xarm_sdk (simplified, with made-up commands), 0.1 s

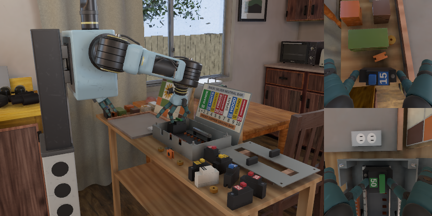R 449 110 83, -8 23 -97, 99 12 -5, 112, tips 19 -92 115, 19 92 115, -19 27 131, -19 -27 131. L 229 554 38, 46 1 -89, 4 -100 0, 112, tips 19 92 115, 19 -92 115, -19 -52 131, -19 52 131. Base. Camera -147 -1078 497, 39 88 -26, 91 -41 -2
right.set_servo_cartesian([448.8, 110.0, 83.2, -176.8, -14.0, 96.1])
right.set_gripper_position(850)
right.move_thumb(18.5, -91.9, 115.2)
right.move_index(18.6, 92.2, 115.2)
right.move_middle(-18.6, 26.9, 131.3)
right.move_ring(-18.6, -27.3, 131.2)
left.set_servo_cartesian([228.8, 554.2, 38.4, 179.7, -27.2, 2.2])
left.set_gripper_position(850)
left.move_thumb(18.6, 92.1, 115.2)
left.move_index(18.6, -92.0, 115.1)
left.move_middle(-18.6, -52.1, 131.0)
left.move_ring(-18.6, 52.1, 131.0)
base.move(0.0, 0.0, 0.0)

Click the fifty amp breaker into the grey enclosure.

right.set_servo_cartesian([444.1, 108.8, 74.7, -180.0, -14.0, 97.0])
right.move_thumb(18.5, -91.9, 114.6)
right.move_index(18.6, 91.6, 115.2)
right.move_middle(-18.6, 9.1, 126.3)
right.move_ring(-18.6, -9.4, 126.3)
left.set_servo_cartesian([228.5, 554.1, 38.7, 179.7, -27.2, 2.2])
left.move_thumb(18.6, 91.7, 114.9)
left.move_index(18.6, -91.7, 115.0)
left.move_middle(-18.6, -51.7, 131.1)
left.move_ring(-18.6, 51.8, 131.0)
